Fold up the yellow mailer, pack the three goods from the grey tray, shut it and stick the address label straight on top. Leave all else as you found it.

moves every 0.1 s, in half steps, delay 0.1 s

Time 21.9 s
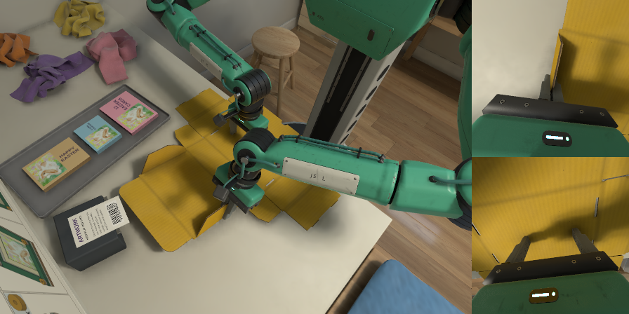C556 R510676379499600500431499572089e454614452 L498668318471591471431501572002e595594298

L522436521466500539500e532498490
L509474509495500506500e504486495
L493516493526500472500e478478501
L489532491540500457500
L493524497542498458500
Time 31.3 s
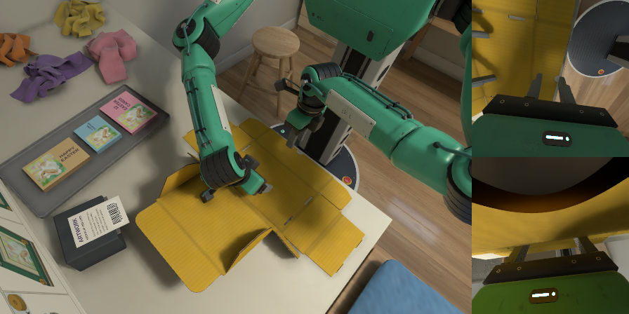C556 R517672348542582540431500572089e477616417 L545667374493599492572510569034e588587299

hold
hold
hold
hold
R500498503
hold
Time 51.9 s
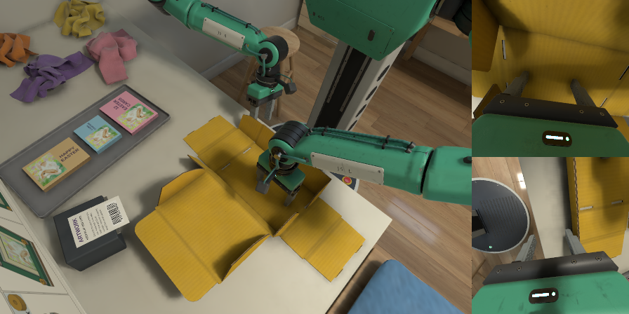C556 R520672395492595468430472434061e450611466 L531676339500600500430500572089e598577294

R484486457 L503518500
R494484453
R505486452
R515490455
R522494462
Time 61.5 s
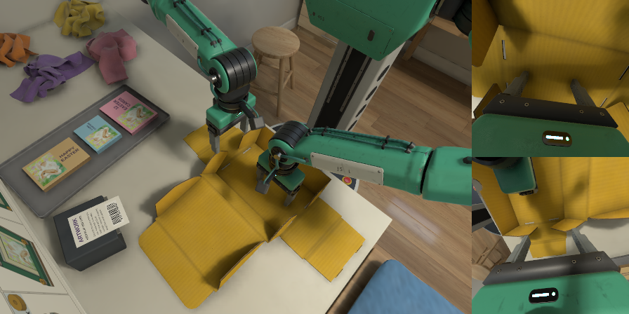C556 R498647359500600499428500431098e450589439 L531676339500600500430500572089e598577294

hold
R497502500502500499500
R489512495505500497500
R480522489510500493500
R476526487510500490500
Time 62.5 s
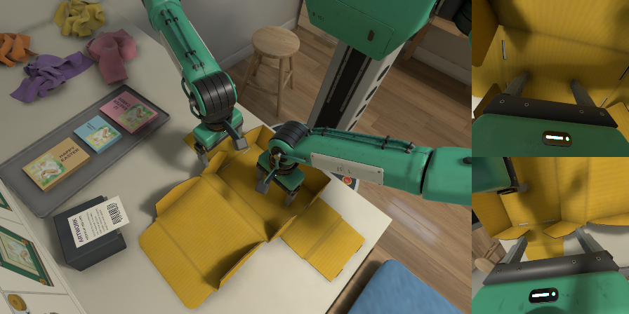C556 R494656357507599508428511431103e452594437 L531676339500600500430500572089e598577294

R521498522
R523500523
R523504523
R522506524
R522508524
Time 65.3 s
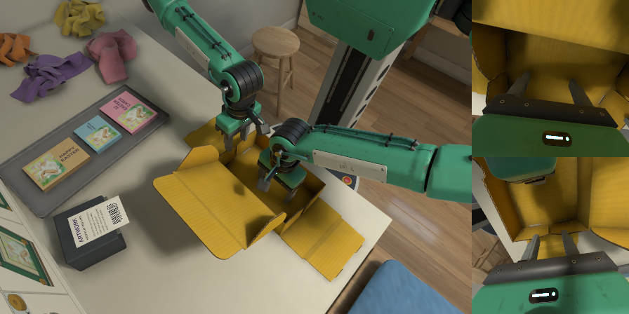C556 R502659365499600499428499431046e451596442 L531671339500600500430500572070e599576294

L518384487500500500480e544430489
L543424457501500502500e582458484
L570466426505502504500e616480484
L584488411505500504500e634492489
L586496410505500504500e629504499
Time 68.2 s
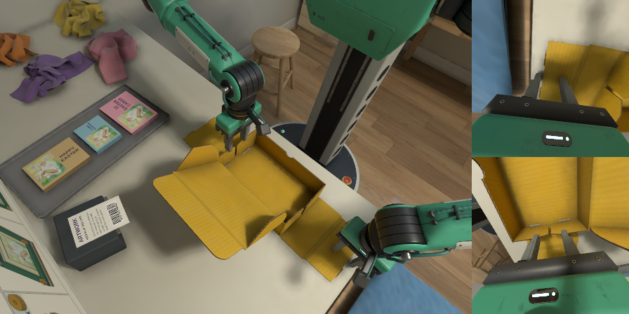C556 R503659365498600499428498431046e451595441 L570676297493599507431490572040e653573293

L500506500
L500504500
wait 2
L496502505
L493500507
L490500510e485496496
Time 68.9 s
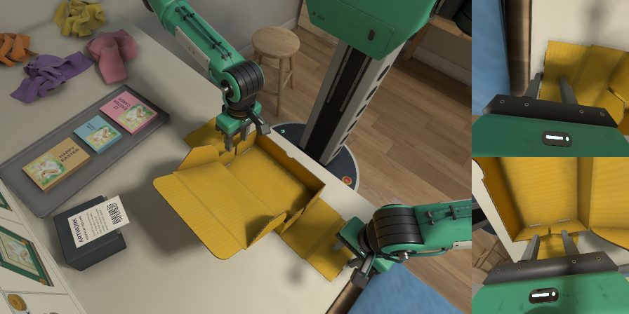C556 R503659365498600499428498431046e451595441 L570676297493600507431490572040e653573293

L490500510
L491500509
L491500509
hold
hold
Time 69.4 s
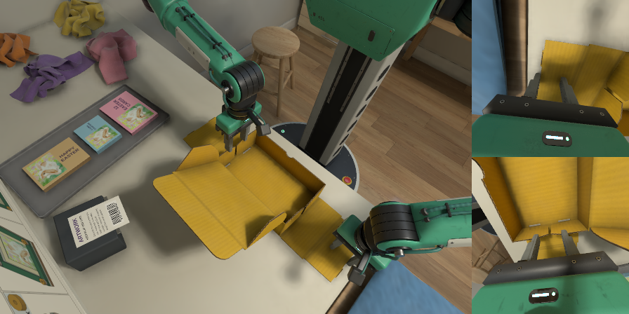C556 R503659365498600500428498431046e451595441 L569676298494600506431491572041e651572292

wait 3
L491496509
L491490509
L491484509
L491478511
L489474512
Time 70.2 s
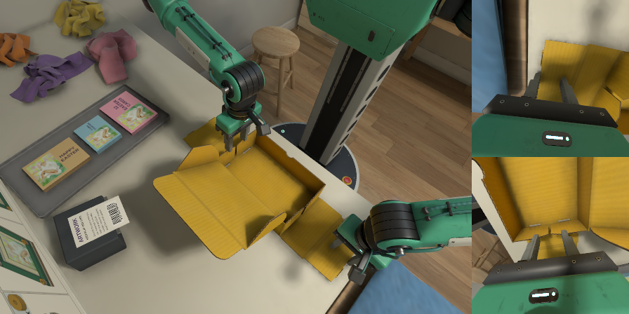C556 R503659365498600500428498431046e451595442 L569674298494600506431491572041e652572292

L486472515
L484470519
L482470520
L479472522504502502500
L478474525
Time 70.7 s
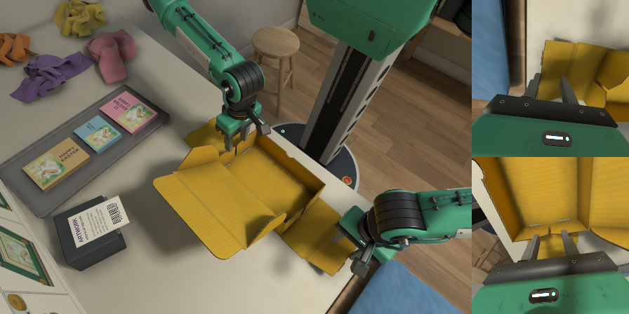C556 R503659365498600500428498431046e451595442 L567666300494600506431492572041e652569293

L477476526
L478478525
L479480522
L481484521e485490496
L485490518e488492496
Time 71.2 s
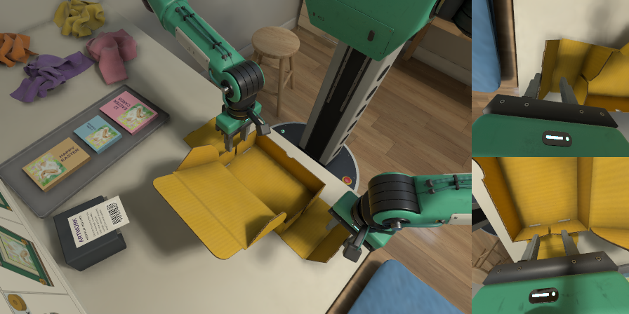C556 R503659365498600499428498431046e451595442 L562660305493600507432490572040e649567292

L492496510e489496498
L496498505
L505496497501500502500
L533482464509500509500
L565472432517500517500
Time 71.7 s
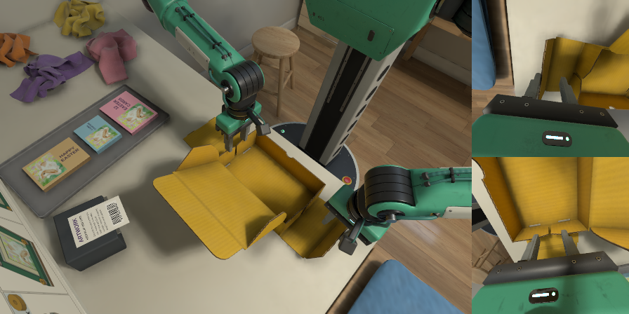C556 R503659365499600499428498431046e451595441 L561659306493599508432489572040e649567292

L568496430523500523500
L552526446526500523500
L525524470516500516500
L508508490
L498498501500500500500
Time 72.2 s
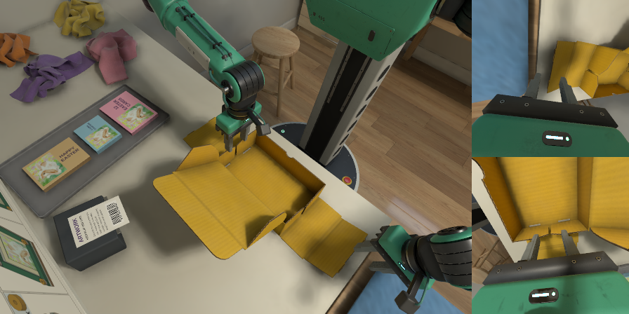C556 R503659365498600500428498431046e451595442 L575660291475593526436464568040e670571299

hold
L500504500501500502460
L502528499512500511500
L502552499523500518500
L492560506523500523500e480526492
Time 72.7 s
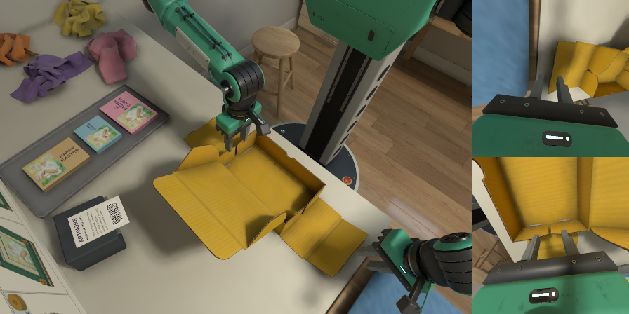C556 R503659365498600499428498431046e451595441 L575662291472591530437459566016e671572299

L478554521519500521500
L465534537511500512500
L456514548503500505500
L450502555501500502500
L452496556e466500487
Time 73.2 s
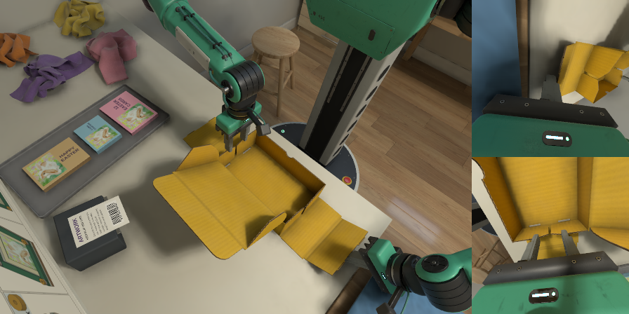C556 R503659365498600500428498431046e451595441 L568673298460581542444442559000e664578297

L462486544
L481462521
L487454516
L482454520
L477458526
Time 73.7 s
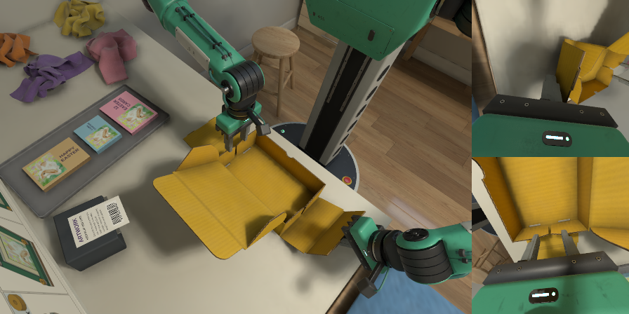C556 R503659365498600499428498431046e451595441 L560666307460581542444442559000e662575296

L475464527
L484480516
L495492506
hold
hold
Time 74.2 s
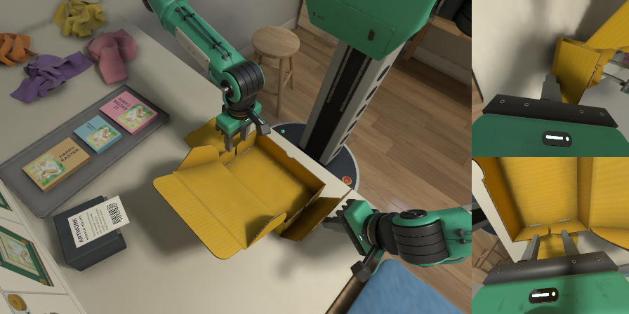C556 R503659365498600499428498431046e451595441 L556660311460581542444442559000e661573295

L495498506500500500540
L488494514500500500540
L470486531500500500540e471494491
L456482546e461488486
L457492547e456494487
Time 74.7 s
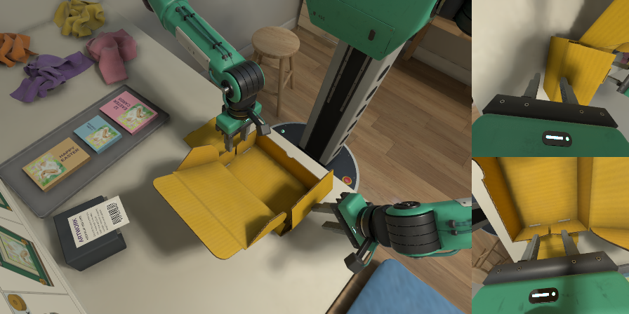C556 R503659365498600499428498431046e451595441 L551658317460581542444442559041e656572294

L466506539e463502489
L473512531e461500490
L477516526496500498500e460502492
L484520516485500496500
L490520507475500496500
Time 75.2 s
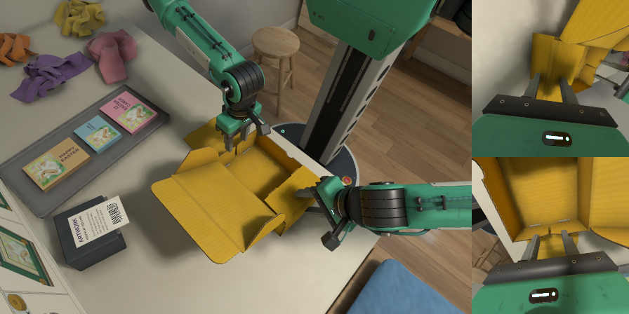C556 R503659365498600499428498431046e451595441 L544660324461584538443445562042e647571291

L495518503465498495500
L496520505458496496500e468496493
Re504518502 L495524503452494497500e468518496
L494526502448492500500
L494518502464494501500
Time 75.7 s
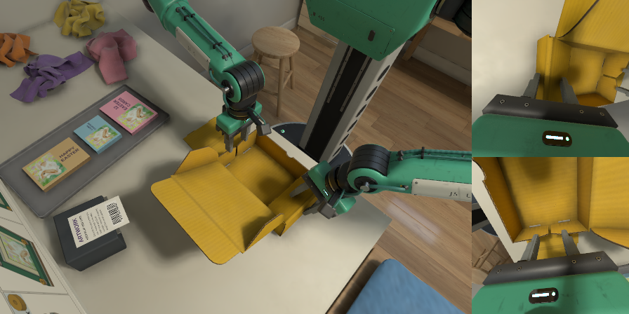C556 R503659365499600499428498431046e451596441 L543664324462592505440471574042e641569290

L494510502
hold
hold
L498518497475494503500
L496528491453486506500
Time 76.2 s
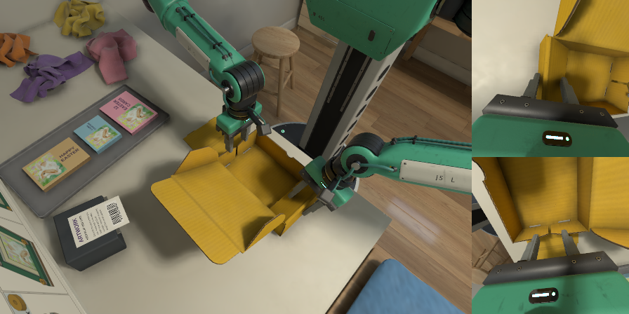C556 R503659365499600499428498431046e451596441 L543665324462592492438481576042e637572290

L493528483455486509500
L493524476465488510500
R500500500500500500500 L501498502502500499500
hold
R501502502
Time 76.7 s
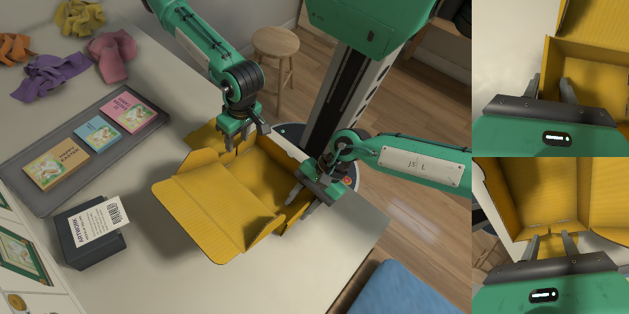C556 R503659364499600499428498431045e451595441 L542669323460586470434495575042e631580290

hold
hold
hold
R504516509502500499500 L499508491488496504500
R505528514503500498500 L498514484479494508500
R503528515 L499510488485496506500
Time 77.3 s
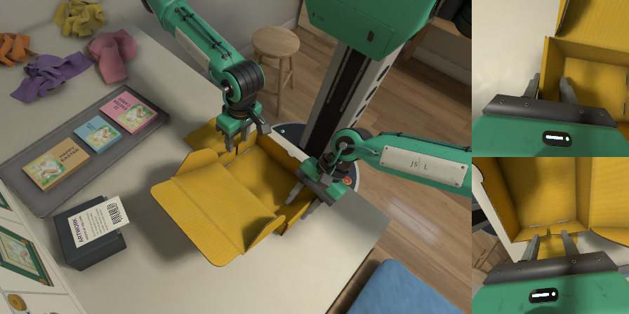C556 R503659365499600499428498431044e451596442 L542670321459584465432498574042e630583290

R505528514503500498500
L500500500
L500500500499500498500
hold
hold
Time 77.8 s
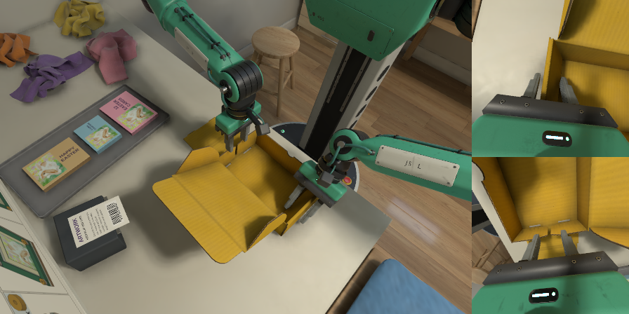C556 R503659365500600499427499431043e451596442 L542671320458582461432500573042e629584290

L503498498500500500460e497492500
L507496495500500500460
L505496497500500500467
L500496503500500500500
hold
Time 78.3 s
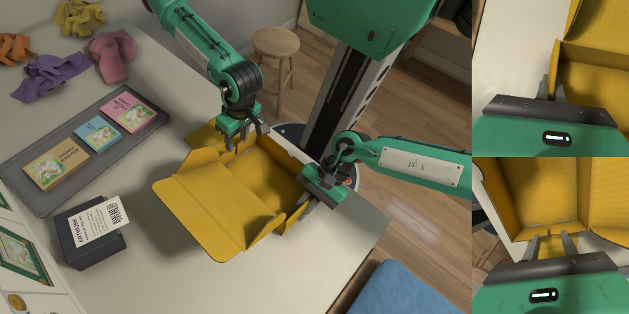C556 R503659365500600499427499431043e451596442 L543670319458582460431500573009e631582290

R505522511 L499494506
R504500509 L499496506
R500474507500504500500 L498500504
R485458513498520501500 L500502503
R472456527500540500500 L500502503
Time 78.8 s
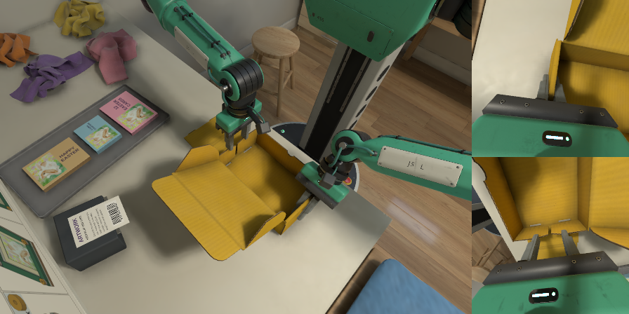C556 R503657366500600500427500432046e450595442 L543670319458582460431500573008e630582290

R461476542500556500500
R454494549500568500500e481500563
R454506549500572497500e485506565
R457512547500572497500e487510565
R461520545499572496500
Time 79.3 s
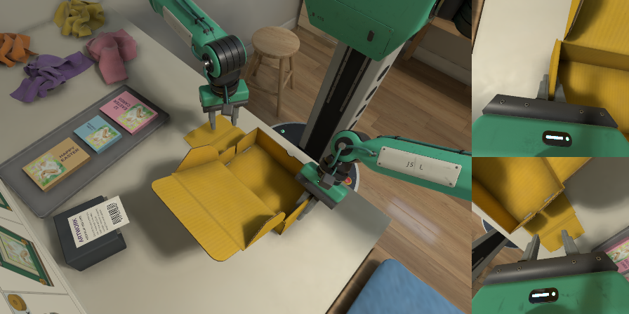C556 R491653378501600500401501487046e445594460 L543671319458582460431500573008e630583290

R463526541500572493500
R464532540500570493500
R467538536497572492500 L501500502
R470542534496572491500
R471540532497566492500e506516557
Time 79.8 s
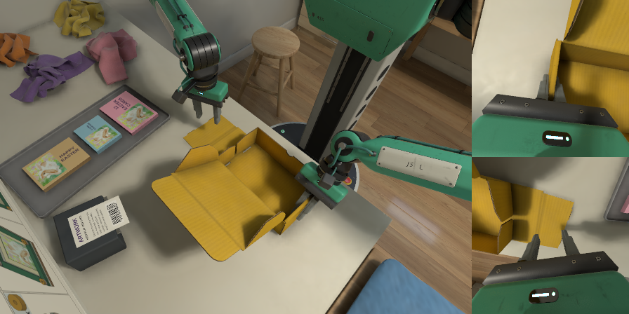C556 R481661388506600496416507553046e445601479 L543671319458582460431500573008e630583290

R482524520499540496500
R496508508499514498500
hold
hold
hold
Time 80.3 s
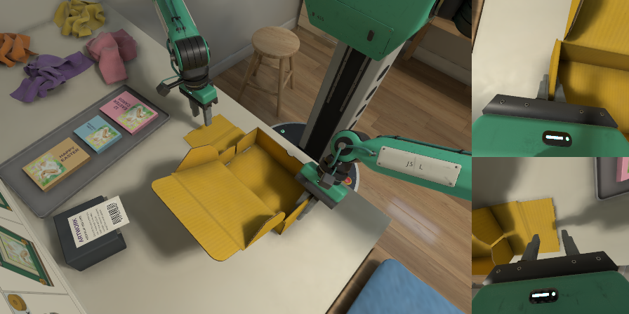C556 R478666392507599493432510572046e445602484 L543671319458582460431500573008e630583290

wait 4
L501504502500500500507
L501512502
R501498502 L501524502
L501536502
L501542502502500499507
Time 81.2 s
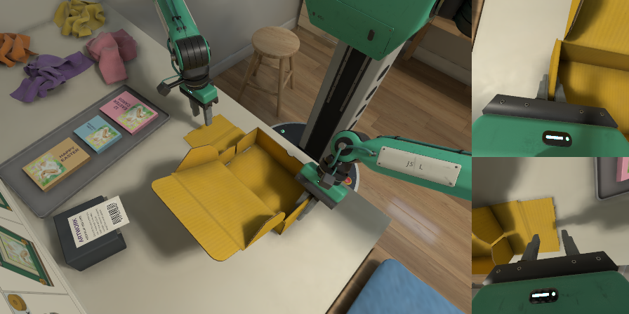C556 R478665392507599492432510572046e445601484 L543671319458581460431500573009e630584290

L503544500
L500538497
hold
hold
hold
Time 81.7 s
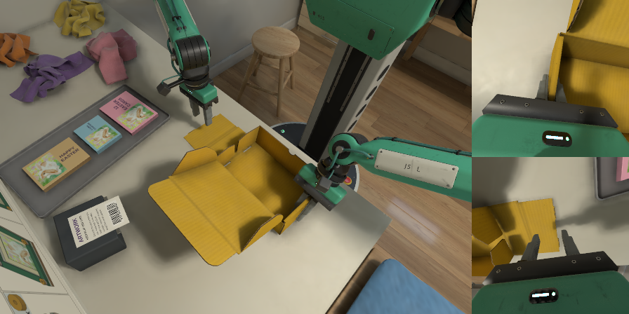C556 R478666392507599492432511572046e445602484 L543673320461584463431500573009e630583290

hold
hold
hold
hold
hold
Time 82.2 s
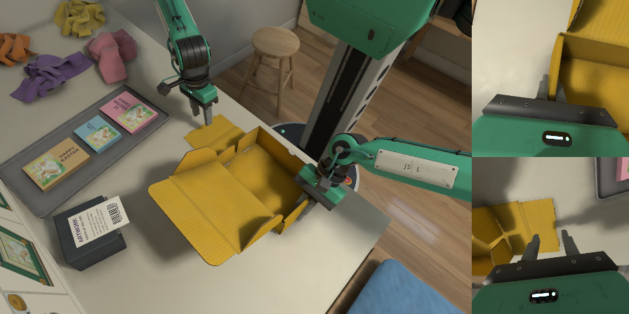C556 R478666392507599492432511572046e445602484 L543673320461584463431500573009e629584290

hold
hold
R507524500500500500494 L498524497
R510548500 L498518497
R508542501 L498516497
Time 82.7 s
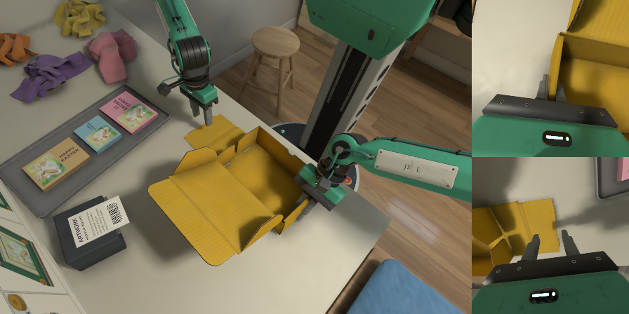C556 R479670392507599492432511572046e446604483 L543673320461584463431500573009e630583290

R506524501
R503516500500502500500
R501512502
R500506500
hold
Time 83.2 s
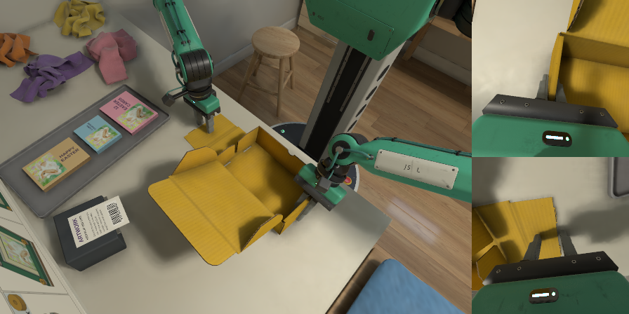C556 R480676392507599493432511573040e447606483 L543673320461584463432500573009e630583290

hold
R504500495
R507498493
R509498491
R509498491
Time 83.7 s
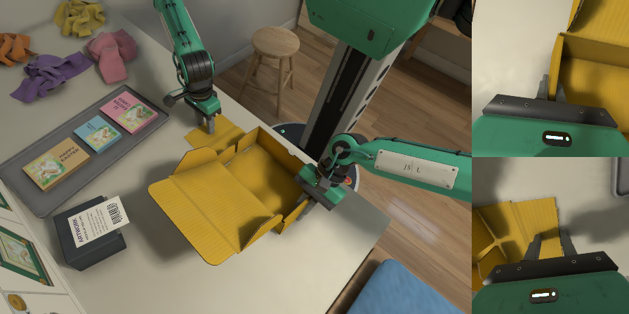C556 R481675391507599493432510573040e447607482 L543673320461584463432500573009e630583290

R507498493
R507498493
hold
R508498494
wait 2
R508500494
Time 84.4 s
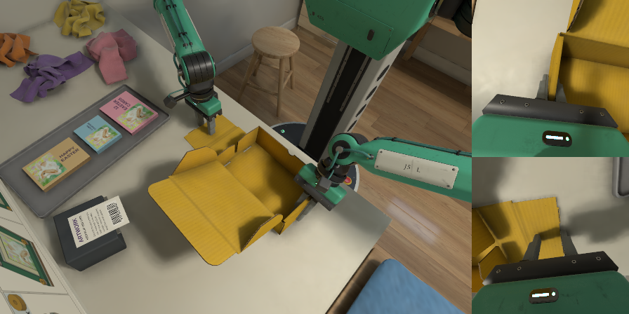C556 R481676391506600494432509573041e447607481 L543673320461584463432500573009e630583290

R510498493
R510494493
R510490493
R510484493
R511480492
R512476489
R514472488
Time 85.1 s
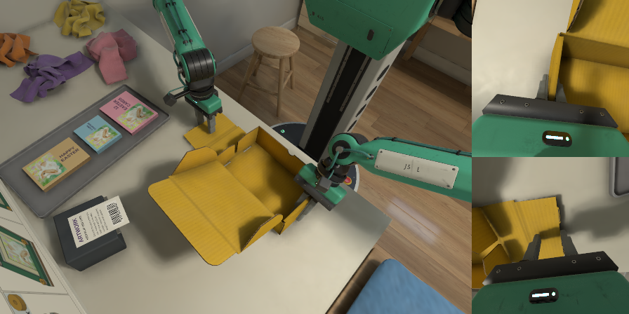C556 R481672391506600494432509573041e447606480 L543673320461584463432500573009e630583290

R517470486e495488486
R520470483
R521472481
R522474479
R524478478
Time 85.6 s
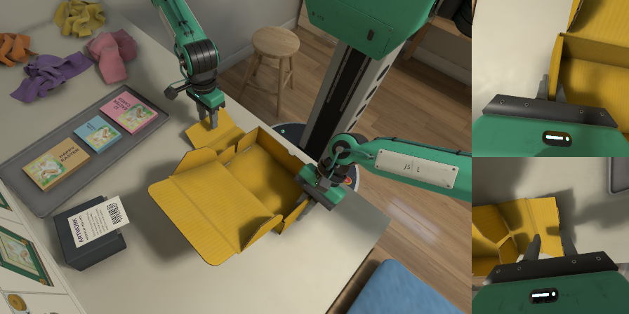C556 R483665388506600494432509573041e446603477 L543673320461584463432500573009e630584290

R519478482 L499518496
R517480483
R517482483
R512488486
R507494493
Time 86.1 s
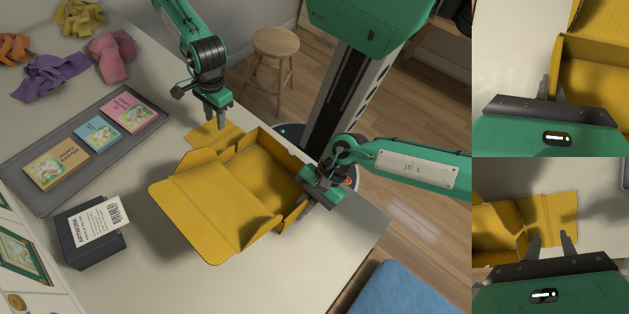C556 R488659383507599493432510573040e446603471 L543673320461584463432500573009e630584290

hold
R496496505499500498500
R465482537491500491500
R435474568484500484500
R434496573475500478500
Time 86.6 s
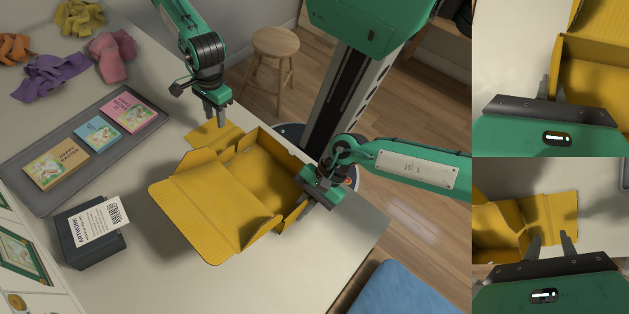C556 R486657385510599490432514572040e445602477 L543673320460584463432500573009e630584290

R449524556474500477500e515488629
R470524531484500484500e512492572
hold
hold
R503498498500500500500
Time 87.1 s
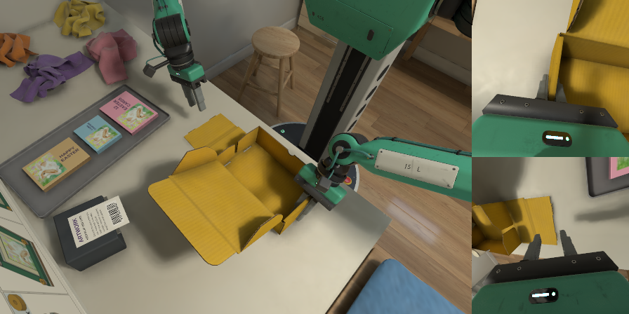C556 R475659397525593474436536568040e447598503 L543673320461584463432500573009e630584290

R505504497502500503500
R518528485519500516500
R530550474534502530500
R526560474526502526500
R516560484513500515500
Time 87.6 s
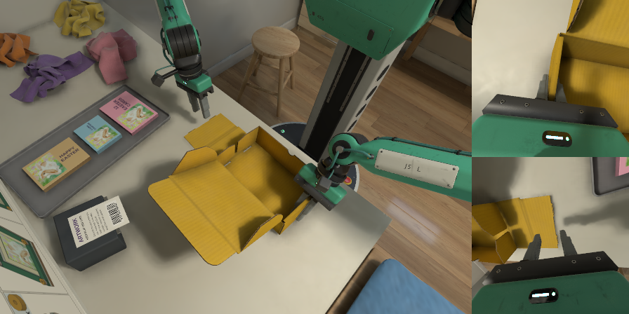C556 R479667393511599489433516572040e446604486 L543673320460584463432500573009e630584290

R507542495
R503522500
R501514502
R500512500
hold
